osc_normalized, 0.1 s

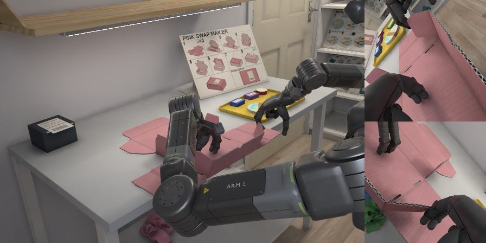R 477 -205 45, 2 -4 -100, 97 26 1, 59, tips 15 6 125, 23 81 125, 6 81 125, -10 39 64, -21 39 58. L 564 25 17, 18 -1 -98, -8 100 -2, 75, tips 14 0 124, 23 -89 125, 6 -91 125, -9 -41 64, -21 -39 58. Base. Camera -94 749 549, 66 -64 -39, -71 -71 -5

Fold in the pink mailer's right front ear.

[0.049, 0.086, -0.003, -0.007, -0.010, -0.066, -0.13, 0.000, -0.015, 0.004, 0.004, -0.023, -0.001, 0.000, -0.022, -0.002, 0.000, 0.000, 0.000, 0.000, 0.000, 0.000, 0.000, 0.000, 0.000, 0.000, 0.000, 0.000, -0.50, 0.000, 0.000, 0.000, 0.000, 0.000, 0.000, 0.000, 0.000, 0.000, 0.000, 0.000, 0.000, 0.000, 0.000, 0.000, 0.000, 0.000, 0.000]
